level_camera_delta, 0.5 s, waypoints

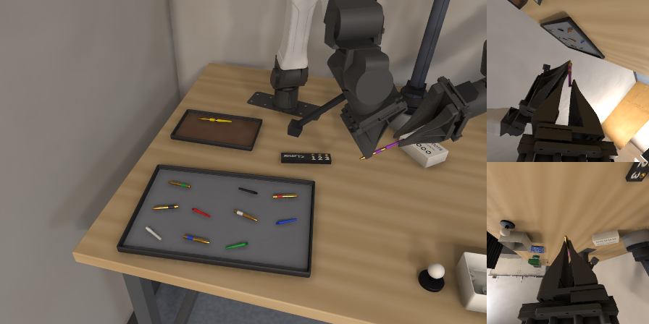R 225 483 602, 54 84 -4, -11 12 99, 5. L 291 461 614, -93 30 -22, 32 34 -88, 16. Camera 1398, 0 64 77, 100 0 0

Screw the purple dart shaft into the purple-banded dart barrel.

R500500500500500500495 L498500500606439520500
